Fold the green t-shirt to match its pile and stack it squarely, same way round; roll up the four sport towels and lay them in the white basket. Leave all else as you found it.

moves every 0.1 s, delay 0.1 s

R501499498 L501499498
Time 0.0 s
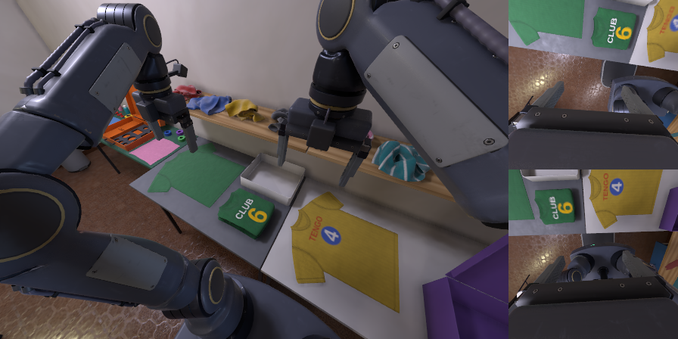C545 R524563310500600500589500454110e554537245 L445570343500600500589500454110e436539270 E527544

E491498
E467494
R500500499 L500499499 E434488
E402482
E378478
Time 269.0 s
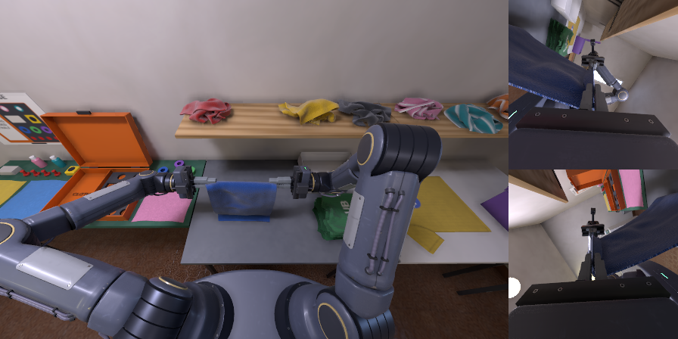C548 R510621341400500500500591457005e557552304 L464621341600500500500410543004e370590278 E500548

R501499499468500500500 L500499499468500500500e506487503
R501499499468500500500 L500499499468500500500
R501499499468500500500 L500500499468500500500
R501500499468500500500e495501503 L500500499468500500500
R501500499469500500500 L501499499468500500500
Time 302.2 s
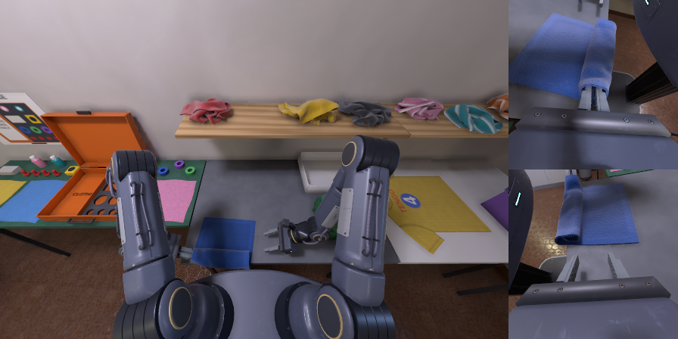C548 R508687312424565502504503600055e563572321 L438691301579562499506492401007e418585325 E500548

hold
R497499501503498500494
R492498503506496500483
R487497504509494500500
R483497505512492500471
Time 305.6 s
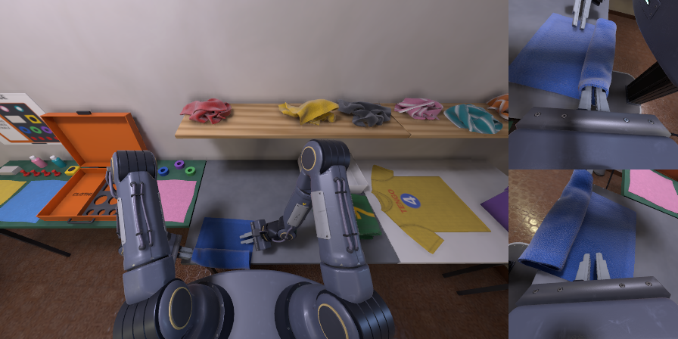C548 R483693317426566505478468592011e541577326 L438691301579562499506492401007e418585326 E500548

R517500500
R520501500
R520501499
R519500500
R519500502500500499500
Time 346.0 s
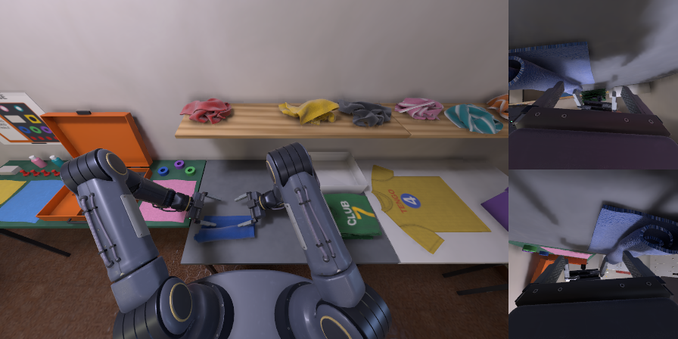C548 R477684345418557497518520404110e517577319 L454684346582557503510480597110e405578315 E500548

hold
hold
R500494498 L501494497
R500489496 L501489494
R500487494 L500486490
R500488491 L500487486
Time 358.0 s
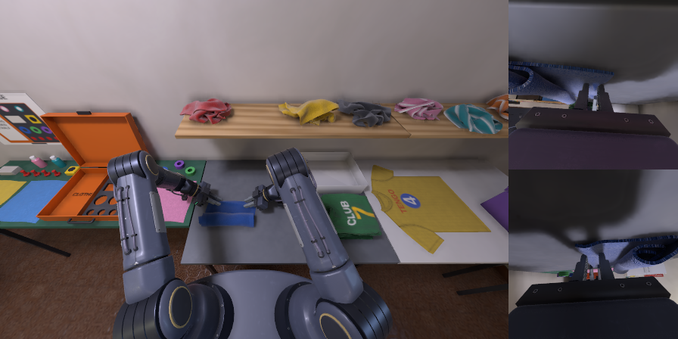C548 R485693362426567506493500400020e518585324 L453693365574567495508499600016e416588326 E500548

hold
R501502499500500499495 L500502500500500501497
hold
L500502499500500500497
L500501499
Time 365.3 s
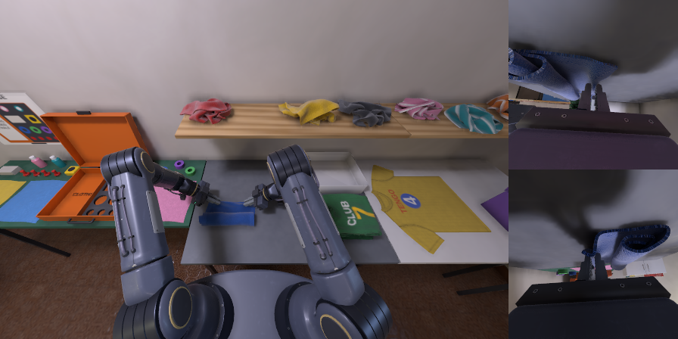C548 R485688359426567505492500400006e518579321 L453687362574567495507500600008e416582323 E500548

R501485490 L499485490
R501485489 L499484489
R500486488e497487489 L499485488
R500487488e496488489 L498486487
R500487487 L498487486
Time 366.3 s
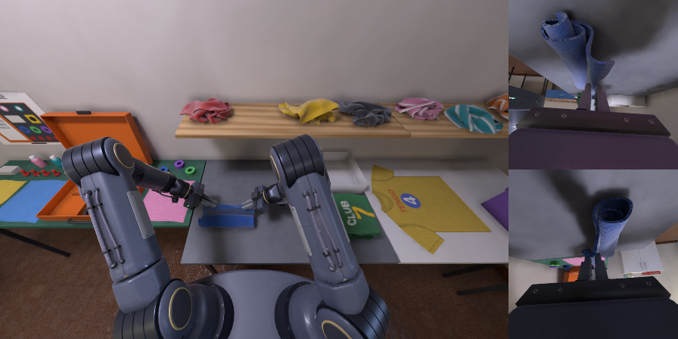C548 R484675347426567506492500400006e518565311 L452674349574567495507500600008e415568313 E500548

R500493486 L499493486
R501496490 L499495489
R501497495 L500497494
hold
hold
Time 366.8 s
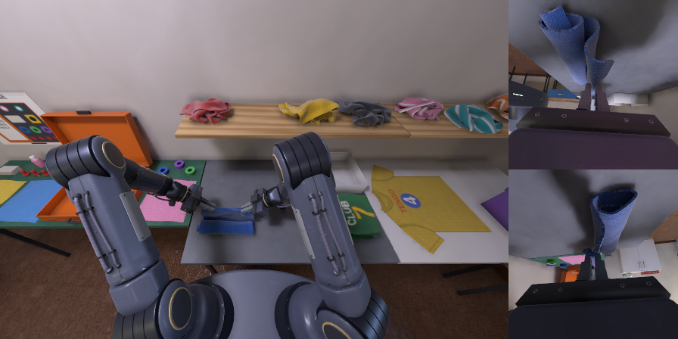C548 R484672342426567506492500400006e519561308 L452672344574567495507500600008e414564309 E500548

R501500499
hold
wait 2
R501497496 L500497496
R501494492 L499494493
R501491488501499500500e498492491 L499491489501501500500
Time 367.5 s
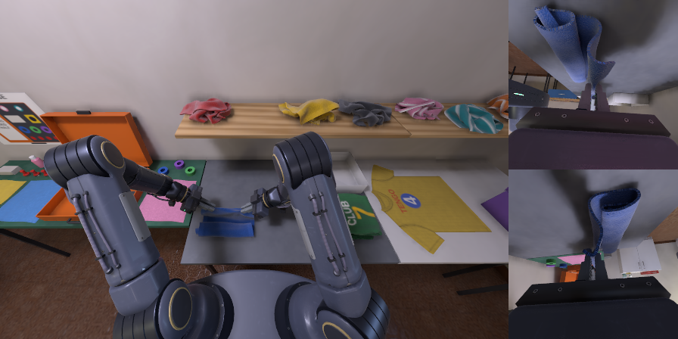C548 R483671341426567505492500400006e519560306 L452671343574567495507500600008e414563308 E500548

R500490485502499500500 L499490485501502500500
R500492484502499500500 L498492484501502500500
R500494483 L498494483501501500500
R500496483501498500500 L499497484502501500500
R500499482502498500500 L499499483503502500500
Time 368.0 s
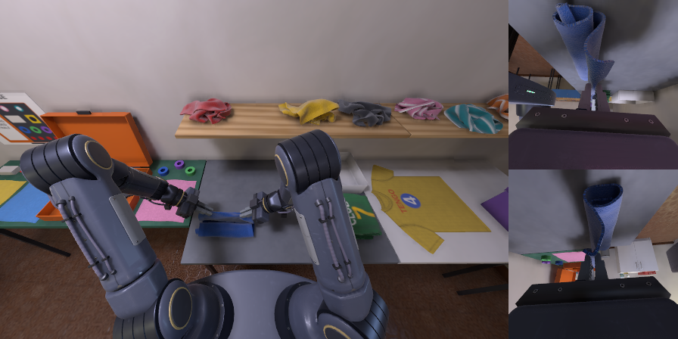C548 R483668333426567506495503400006e519555301 L451668335574567494510497599008e413559303 E500548

R500502483503498500500 L498502483503503500500
R500504483503497499495 L498503482503503501500
R500505482503497499500 L499505482503503501500
R500506482503497500500e492503500 L499506482503503500500
R500507483503497500500 L499507483503503500500
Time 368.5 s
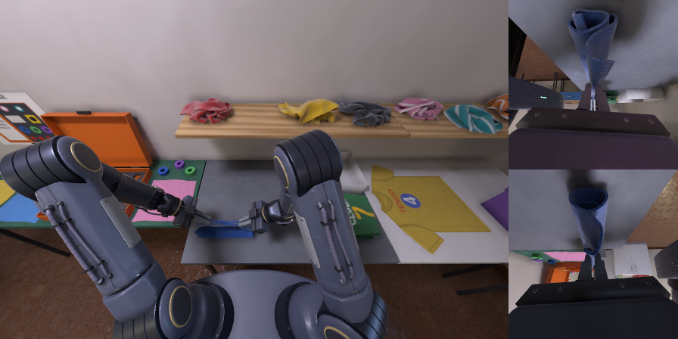C548 R482670325426567506499508400004e518555300 L450670327574567494515492599008e411558300 E500548

R501508485504497499500 L499508485503503500500
R501510484504497500500 L499509485503503500500
R501511485503497500500 L499510485503503500500
R501512487503497499500 L498512487504503500500
R501513488504496499500 L499513488504503500500
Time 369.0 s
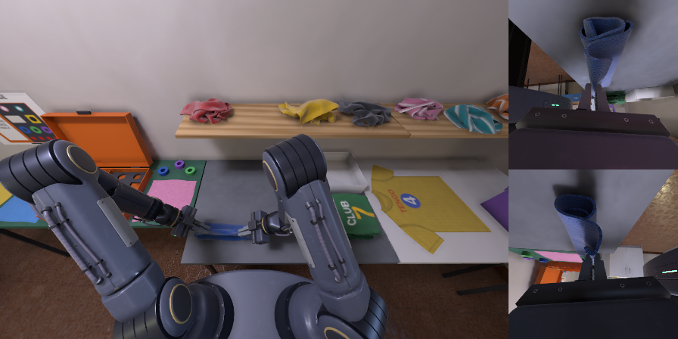C548 R482675317426567506504514401004e514559302 L450675319574567494520486597008e408560300 E500548

R500514488504496500500 L499514489504503501500
R501515491504497500500 L499515491503504501500
R501516492504497500500 L499516492504504500500
R501516494504496500500e486519508 L499516494504503500500
R502517497504496499500 L500516497504503500500
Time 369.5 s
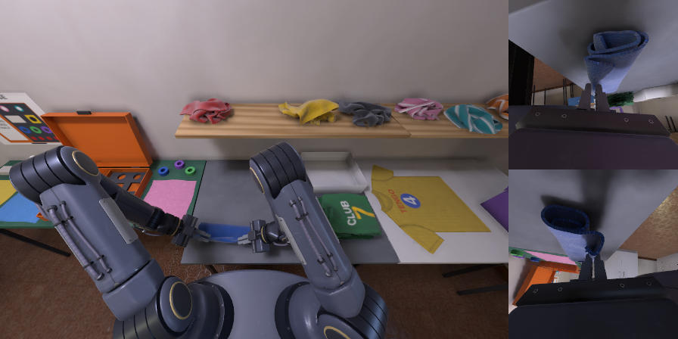C548 R481684312426567506512522403004e506569307 L449684314574567494527479594008e402567304 E500548

R502517500503497499500 L500516500503503500500
R502513502502498500500 L500514502502502501500
R502509502502499500500 L500509503502501501500
R502505501 L500505502
hold
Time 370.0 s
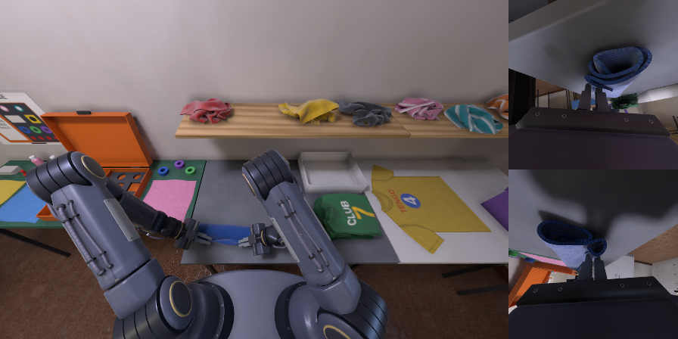C548 R482690312426567506515525404004e504575311 L449690315574567494530475592008e400573307 E500548

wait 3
R501500499500500500510 L499500499
R501500498499500500507 L499500498499499500503
R501499497 L499499497
R501499497499501500504 L500499497499499501509
R501499497499501500500 L501499497499499501500
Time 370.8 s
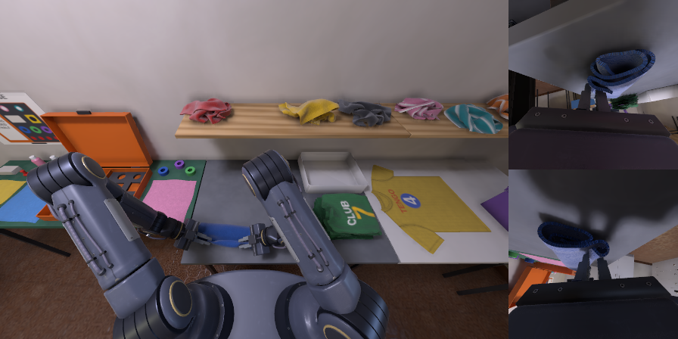C548 R482690312426567506515524404011e504575311 L449690314574567494529476593016e399573307 E500548

R501500497498501500511 L502500497499499500505
R500499497 L501500497499499500500
R500499497499501501500 L501500497499499500500
hold
hold
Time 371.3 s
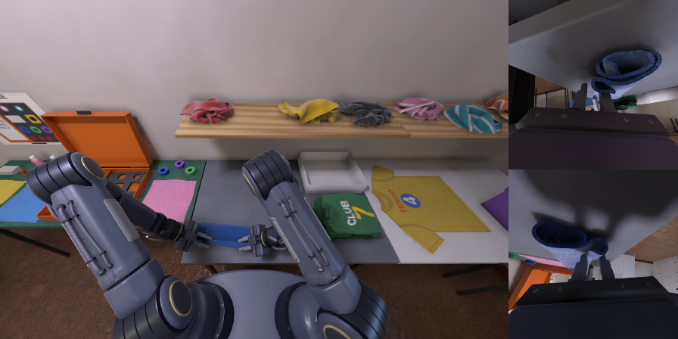C548 R482690311426567505513522403022e504576311 L449690313574567494527478594022e399573307 E500548

hold
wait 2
R500500496498502500503 L501499497498497500503
R500500493495505500505 L501499493495495500505
R500500489493507500500 L501499489493493500500
R500499486492508501500 L501499486491492501500
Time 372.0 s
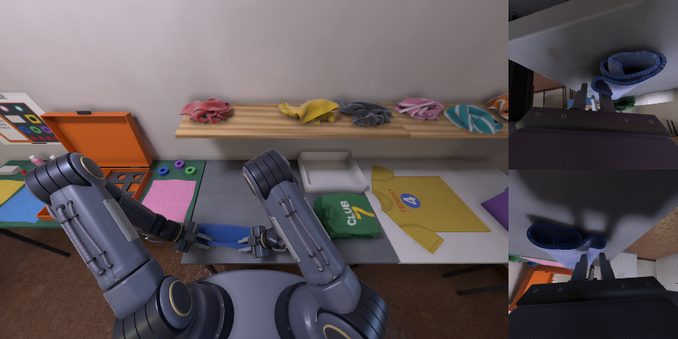C548 R481690309426567506508517402022e504576311 L449690311574567495523483596027e399573306 E500548

R499498486491508501500 L500498486491492501500
R500496490492507501500 L500496490492493501500
R500491493493506501500 L501490493493493500500
R501486496494505500500e507484493 L501485497494494500500
R501484498496503500500e506482490 L501485498496497500503
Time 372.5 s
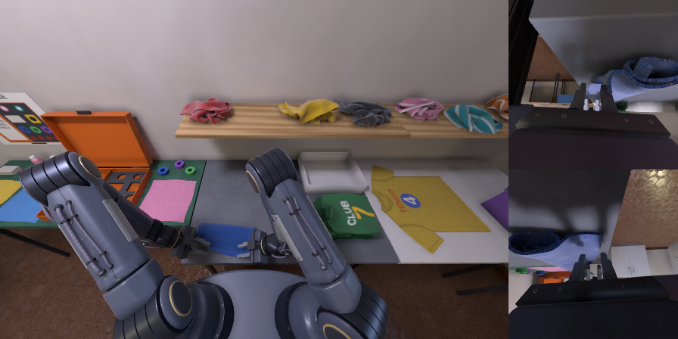C548 R481688304426567506495504400027e506574311 L449688306574567495510497599027e399571305 E500548

R501485500499501500504e507483490 L501486499499500500504
R501486501 L501485500
R501486501500500500505 L501485501
R501485501 L501485502
R501486502500500500506 L501486502
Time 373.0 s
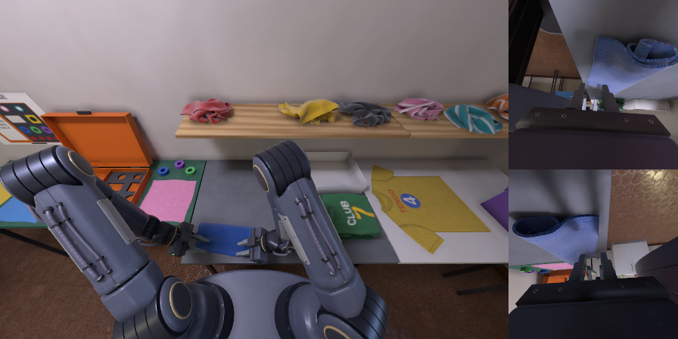C548 R481681304426567506493500400027e510564306 L449680307574567495507500600031e403563301 E500548

R501488502 L501488502
R501492502 L501492502500500500503
R501496501 L501496501
hold
R500499499
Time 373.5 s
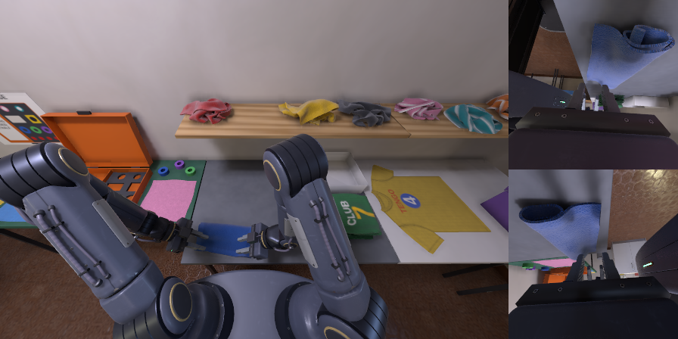C548 R481676306426567505493500400033e514558302 L449675308574567494508500600034e405559298 E500548

hold
hold
hold
R501499500504496499500 L500498501503503501500
R502498502507492498505 L499498503508508502505
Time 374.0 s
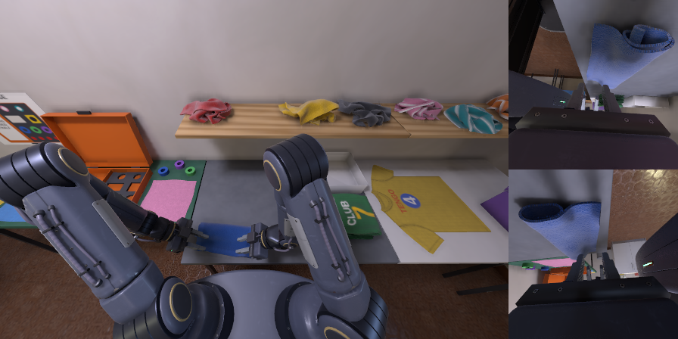C548 R481676306426567505493501400033e514558302 L449675308574567494508500600034e405559298 E500548

R502497504511488496500 L498497504512513503500
R501497505515485495509 L498496506515517503509
R501496506516483495500 L498496507516519503500
R502496506516482495507 L498497507517519503504
R502497506516483494500e492494484 L499497507517518503500
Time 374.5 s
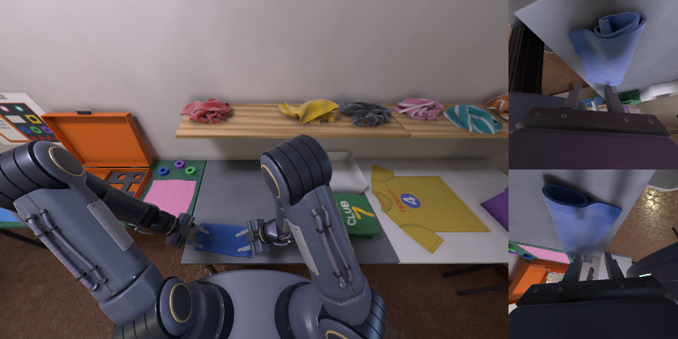C548 R481674309432573503524527407047e513554295 L447674312568573492539473588047e407556295 E500548

R501498505515483494504e491495484 L499497506516518503504
R501498505515483494500e493496486 L499497506516518504500
R502498506516483495504e493496487 L499497507517519504504
R502497506516483495500 L500498507517519503500
R502498506516483495505 L499499506516518503506
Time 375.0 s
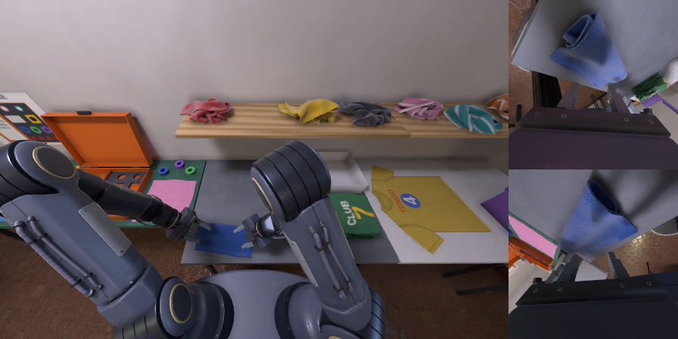C548 R482673312439579505555546430055e509552288 L447673316561579493568454557055e408553291 E500548

R501499506515481494500 L499499506515519504500
R501500506512480494507 L500499506513520504506
R501500506511480494500 L501499506512521504500
R501500507511479494507e492501493 L501499506511521504507
R500499507510479494500e491502493 L501499507511521505500
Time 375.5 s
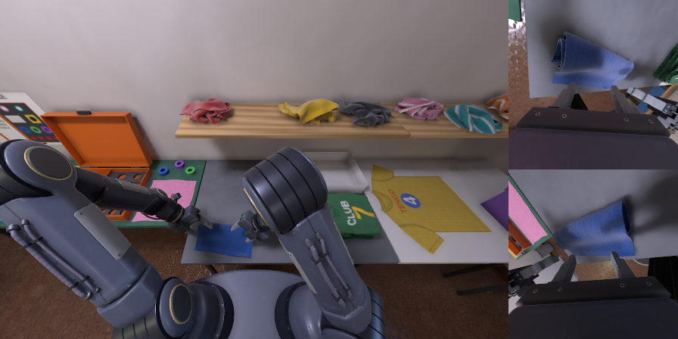C548 R482673316446584503578552465072e506551284 L446672319553584492584449519072e409552291 E500548

R500499507510479493506 L502500507511522505507
R500500507511479493500 L502500507511522504500
R500500506511479494507 L502500506511521504506
R499500506511478494500 L503499506512521505500
R499500506510479494507e490503492 L503499505512521505507
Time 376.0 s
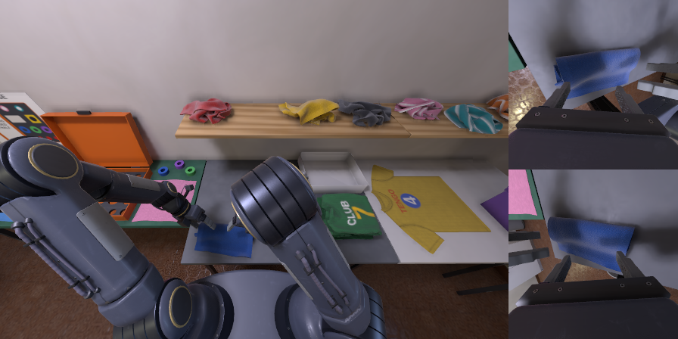C548 R481673320457590500590542514086e502552280 L447673324541591491586459469086e412551292 E500548

R500500505510479493500e489504491 L502499505512522504500
R499499504511479493506e491503490 L502500504511522504506
R499499504511478494500e493501491 L503500503511522505500
R500500502510478494500 L503500501511521505500
R500501500507478494500 L502500500509522505500
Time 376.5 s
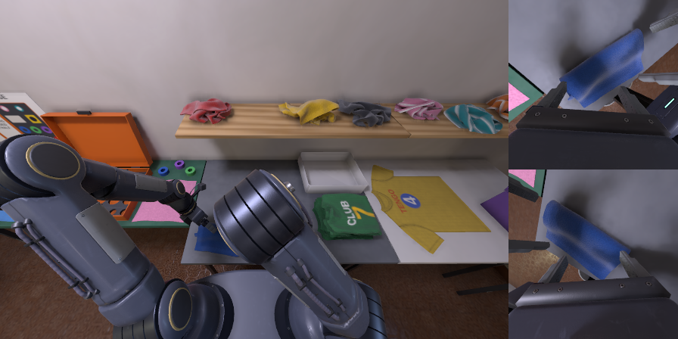C548 R481673323469595503579524556099e497554275 L448673326530595496566476429099e414550291 E500548

R499502499505477494504 L502501499506523505505
R499503499505477494500 L502502499505523505500
R499503499505476494503e492506497 L502504499505524505500e509500506
R499505498505477494500 L502505498505524505500e510500508
R500506499504477494500 L502506499506523505504
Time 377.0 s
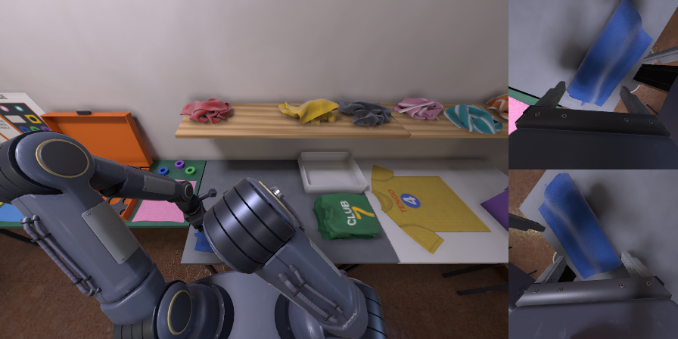C548 R480675323480598500549510587106e494556274 L448675326519598495530490405104e418550294 E500548

R500507499504477494500 L501507499506523505500
R500509499504477495504e492508500 L501509499505523505500
R500511500504481496500 L501510499504519504500
R501514500503485496500 L500513500504515503500
R501522499502492498500 L500522499502508502500
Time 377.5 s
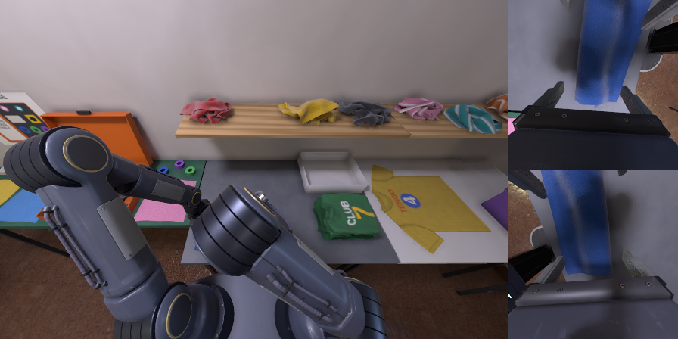C548 R479681323489599501513501599110e490560275 L448681326511599499492500400108e422552299 E500548

R501529499 L501530499
R501528500500500500500 L501528500
R501522500e494514515 L501522500
R501511499e496508507 L500511499
R501503498 L500503498
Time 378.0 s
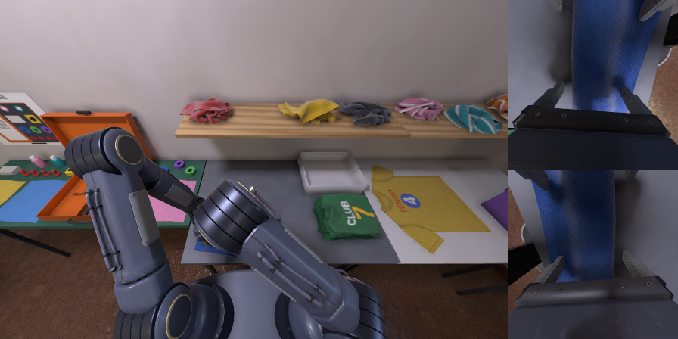C548 R480694323490599501510500599110e487567283 L448694326510599499490500400108e427560311 E500548

hold
hold
R501499500500500500490 L501499500500500500492
R500499500500500500480 L501499500500501500482
hold
R501500499500500500470 L501499499501500500479
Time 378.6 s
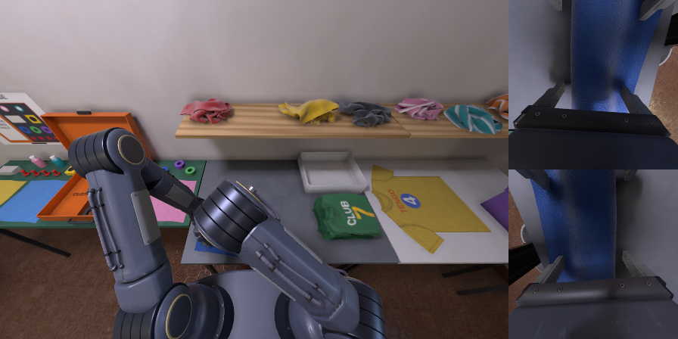C548 R479693323490599501510500599105e487567283 L448694326510599499490500401093e426560311 E500548

hold
R501499499500500501486 L501499499500500500490
hold
R501499500501500500490 L501499500500500500490
hold
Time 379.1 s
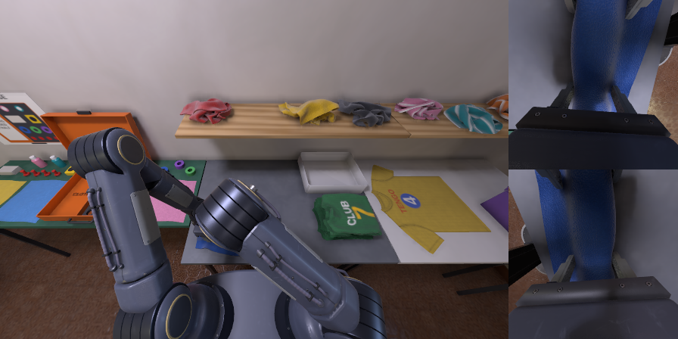C548 R479693323489599501510500599069e487567283 L448693326510599499490500401069e426560311 E500548

R501500499500500500490 L501500499500500500490
hold
R501500499500500500490 L501499500500500500490
hold
R501500500500500500490 L501500499501500500490
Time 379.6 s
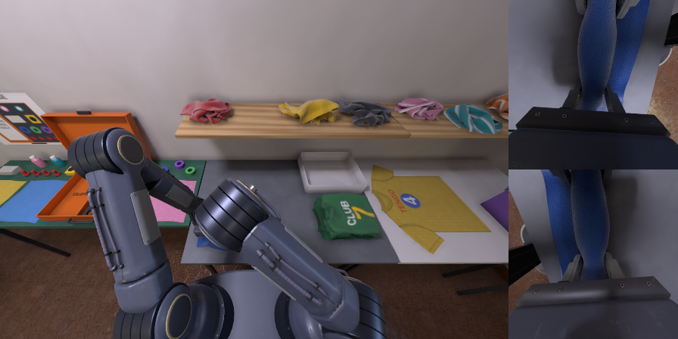C548 R479693323489599501510500599040e487567283 L449693326511599499490500401039e426560311 E500548

L501500499
hold
hold
hold
R501494499 L500493499
R501487498 L500486498
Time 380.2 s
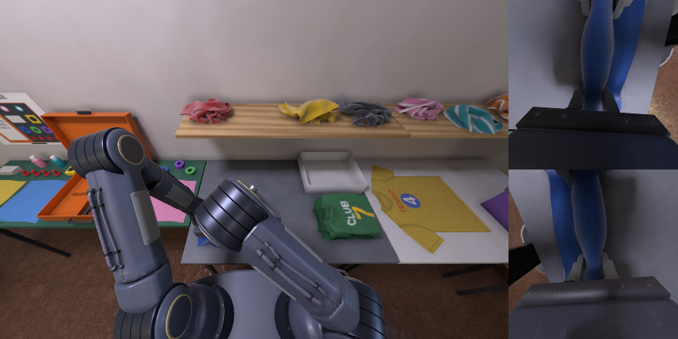C548 R479693323489599501510500599030e487566283 L449693326511599500490501401030e426559310 E500548

R501479498 L500479498499500501500
R501474498 L501474499
R501471499501499500500e504487479 L501472500501500500500
R501472500502498499500 L501472500502499500500
R501473503503498499500 L502473501503498500500
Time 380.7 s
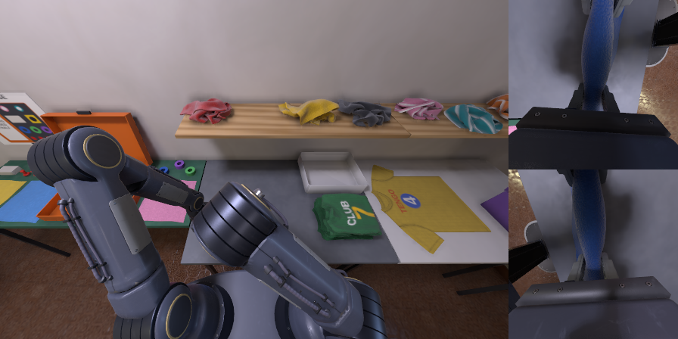C548 R480681323489599502509499600030e490559273 L449681326510599500490501401030e422551298 E500548

R503473505504497500500 L504473503504497500500
R505473507505497500500 L505473505504497500500
R506474509505497500500 L506473505504497500500
R506474511505497500500e508491489 L506474506505497500500
R508474512505497500500e508492490 L507475508505497499500
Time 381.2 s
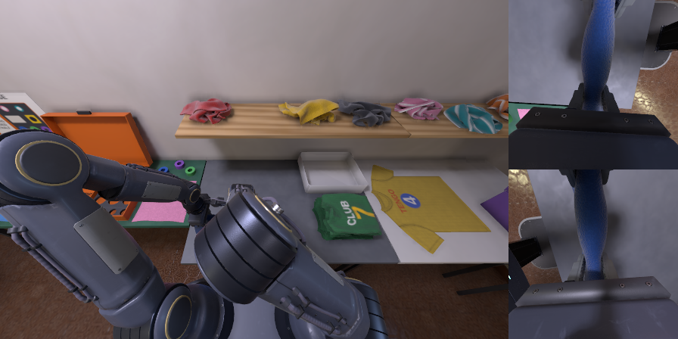C548 R481668326490599509505492600030e495553267 L450668329510599507495507400030e422545287 E500548

R507480510503497500500 L507480506503498499500
R505486508502498500500 L506485505502498500500
R503492504 L503492502
R501497500501500500500 L501497500501500500500
hold
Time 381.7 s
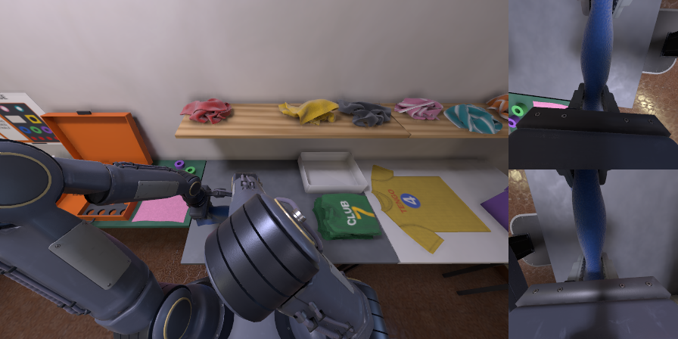C548 R484658331489599513501487599030e498550264 L453658332510599513499513401030e421542279 E500548

hold
hold
hold
hold
R501499499
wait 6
R508499505502500500500 L508499505502500500500
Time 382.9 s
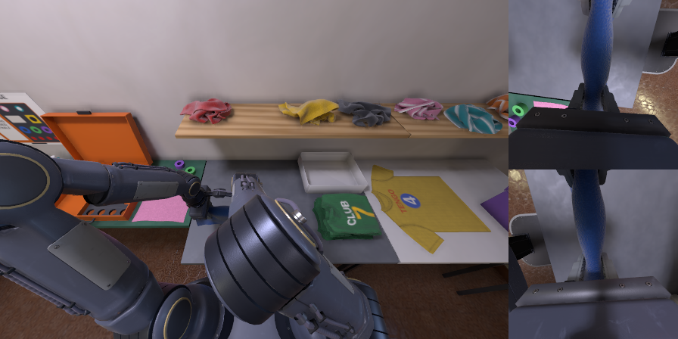C548 R484658331489598514501486599030e498550264 L453658332511599513499514401030e421542279 E500548

R517499512504500500500 L517499512504500500500
R527500520506500500500 L527500519506500500500
R533500523507500500500e513495516 L533500523507499500500
R537499524508500500500e516494517 L536499524508499500500
R538499523508500499500 L538499523508500500500
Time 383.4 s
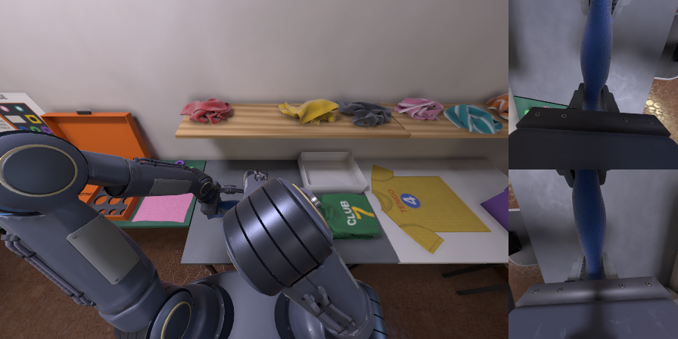C548 R494658339489597521501478598030e503548269 L463659340511597521499521402030e427542285 E500548

R538499521508500500500 L539499521508500500500
R539499519508500500500 L538499519508500500500
R539499518508500500500 L539499518508500500500
R540499517508500500500 L540499517508500500500
R540499516508500500500 L540499516508500500500
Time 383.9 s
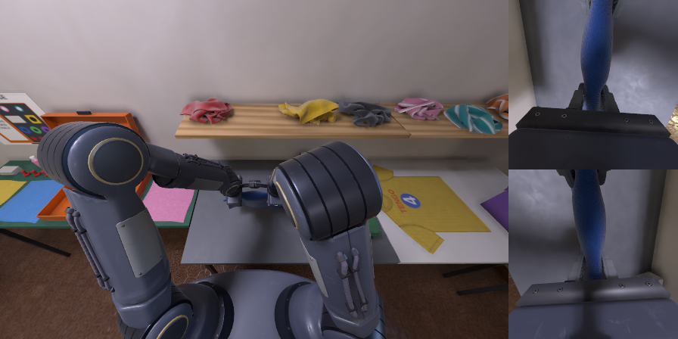C548 R515658351490593535500464593030e518544280 L484659351511593535499535406030e446543292 E500548

R539499515507500500500 L539499514508500500500
R532499511506500500500 L532499511506500500500
R524498507505501499500 L523499507505500500500
R512498503 L511499503
R502499500501500500500 L503499500
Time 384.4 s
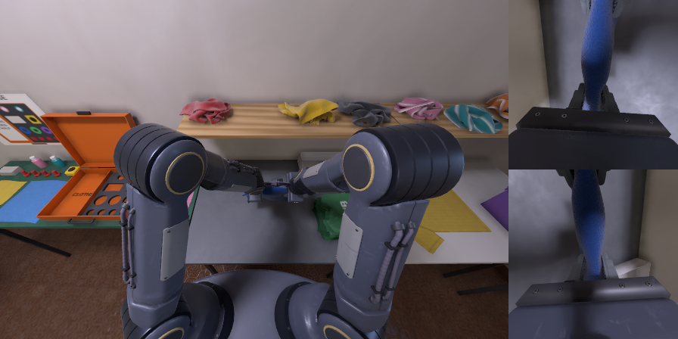C548 R533658358490588546501454589030e540541287 L502659358510588546499546411030e465546292 E500548

hold
hold
hold
R500499499
R499499499 L499499499
